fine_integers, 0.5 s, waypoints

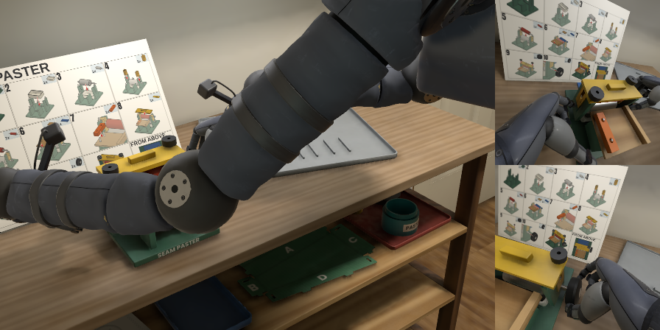R 548 114 68, 6 46 -89, 95 -29 -9, 30, tips 15 16 124, 14 78 125, 6 44 63, -10 43 56, -22 42 51. L 547 319 78, -36 -69 -62, -93 26 26, 71, tips 15 12 123, 15 -104 124, 6 -44 74, -10 -41 66, -22 -39 60. Base. Camera -183 769 619, 59 -65 -48, -75 -66 -4
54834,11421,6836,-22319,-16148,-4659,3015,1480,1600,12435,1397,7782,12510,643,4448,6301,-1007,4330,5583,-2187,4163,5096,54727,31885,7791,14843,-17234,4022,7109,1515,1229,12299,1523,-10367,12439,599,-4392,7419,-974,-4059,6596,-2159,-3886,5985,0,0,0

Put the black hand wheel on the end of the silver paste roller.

54882,11485,6359,-21486,-15632,-5816,1527,1663,3701,12043,1735,5734,12154,644,4454,6299,-1019,4358,5563,-2123,4087,5161,54720,31866,7786,14840,-17235,4020,7106,1500,1197,12309,1605,-10568,12420,601,-4391,7409,-976,-4066,6580,-2147,-3884,5979,-9,0,0
